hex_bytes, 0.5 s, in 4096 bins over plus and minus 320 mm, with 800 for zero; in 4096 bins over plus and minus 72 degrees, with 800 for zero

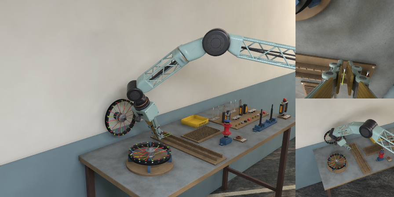R 59 678 1587, 38 87 33, -67 1 74, 10. Base. Camera 733, 0 28 96, 100 0 0

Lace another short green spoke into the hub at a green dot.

7FF804810800800800F16800800800
